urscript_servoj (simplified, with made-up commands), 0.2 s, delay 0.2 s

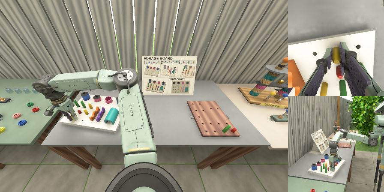R joints -5 104 -96 88 -76 85 -69, 598 427 50, 0 0 -100, 34 94 0, 15. Torso joints 617. Base. Head 0 42. Camera 239 0 553, 74 0 -67, 0 -100 0
servoj([-0.0889, 1.8101, -1.6679, 1.5274, -1.3261, 1.4834, -1.2003])
rq_move(223)
set_torso([0.617])
set_base([0.000, 0.000, 0.0000])
set_head([0.0003, 0.7408])

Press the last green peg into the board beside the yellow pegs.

servoj([-0.0896, 1.8117, -1.6666, 1.5234, -1.3250, 1.4863, -1.2028])
rq_move(193)
set_base([0.000, 0.000, -0.0003])
set_head([0.0025, 0.7407])
